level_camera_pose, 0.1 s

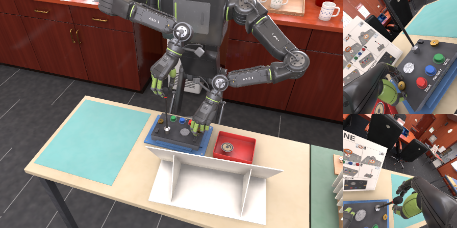R -37 709 863, 0 100 0, -75 0 -66, 29, tips 15 25 125, 24 69 125, 6 69 125, -10 41 64, -22 39 57. L 100 928 865, 0 100 0, 63 0 78, 31, tips 15 -24 124, 24 -70 125, 6 -70 125, -10 -40 66, -22 -39 60. Base. Camera 1789, -1 69 72, 100 2 0
R491677466500600500425500434029t500500500i500500500m500500500r500500500l500500500 L525732466500600500563500578031t500500500i500500500m500500500r500500500l500500500 B500500500

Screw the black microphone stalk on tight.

R491677466500600500466500406029m500499500r500500501l500500501 L525733466500600500563500578033t499502500m500500501
